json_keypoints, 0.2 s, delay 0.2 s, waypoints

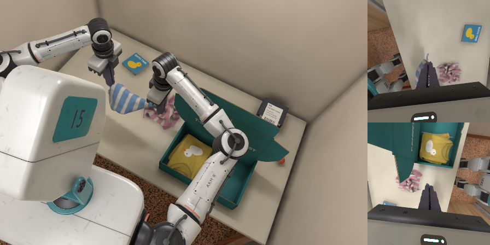R 495 -65 252, 0 1 -100, -99 17 0, 2. L 536 159 251, 0 -1 -100, 98 -18 0, 3. Base. Camera -27 -229 1179, 47 6 -88, 32 -94 11
{"right": {"points": [494.8, -66.0, 371.7, 505.9, -66.9, 251.7, 483.9, -63.1, 251.7]}, "left": {"points": [536.5, 160.5, 371.5, 547.8, 157.4, 251.5, 524.7, 161.6, 251.5]}, "base": [0.0, 0.0, 0.000]}

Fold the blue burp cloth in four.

{"right": {"points": [503.9, -72.2, 393.7, 514.7, -74.4, 273.7, 493.0, -70.6, 273.7]}, "left": {"points": [546.2, 160.2, 395.5, 556.2, 159.1, 275.5, 536.5, 162.6, 275.5]}, "base": [0.0, 0.1, 0.000]}
